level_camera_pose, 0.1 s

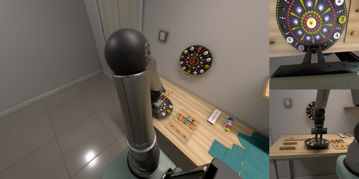R 119 606 391, 0 100 0, 67 0 -74, 19. Base. Camera 673, 0 72 70, 100 0 0
R530652348500600500567500426019 B500500500

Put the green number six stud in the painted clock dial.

R530653348500600499568500426000
